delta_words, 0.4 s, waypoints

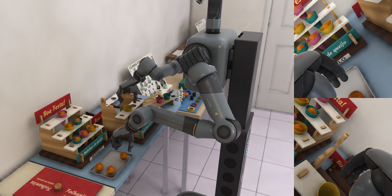R -106 648 1384, 1 100 1, -98 0 20, 55, tips 17 11 123, 27 82 125, 6 83 125, -13 40 66. L -116 768 1125, 0 100 1, 91 0 -41, 46, tips 16 -15 124, 26 -78 125, 6 -78 125, -13 -40 67. Base. Camera 837, 0 42 91, 100 1 0

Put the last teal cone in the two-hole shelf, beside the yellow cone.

R right 27 up 29 away 80 tipnear 4 ccw 2 tipright 7 open 1t500500500i500500500m500500500r500500499 L right 0 open 1t500500500i500499500m500499500r500500500 B500500500
